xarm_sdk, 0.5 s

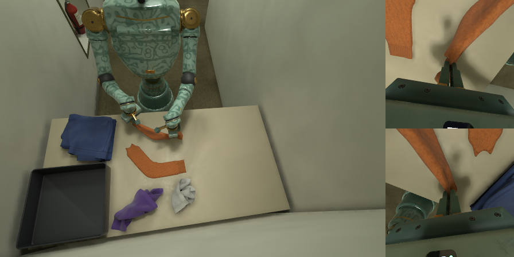R 435 -117 110, -1 -1 -100, 65 -76 0, 4. L 547 103 112, 0 0 -100, -100 -5 0, 5. Base. Camera 995 66 1186, -40 14 -90, 13 99 10
right.set_servo_cartesian([435.4, -116.8, 109.9, -179.8, 0.8, 40.5])
right.set_gripper_position(34)
left.set_servo_cartesian([547.0, 103.5, 112.4, -179.9, -0.1, -87.0])
left.set_gripper_position(35)
base.move(0.0, 0.0, 0.0)

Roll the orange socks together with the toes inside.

right.set_servo_cartesian([435.4, -116.9, 109.8, -179.8, 0.9, 40.5])
right.set_gripper_position(13)
left.set_gripper_position(12)
base.move(-0.1, 0.1, 0.0)
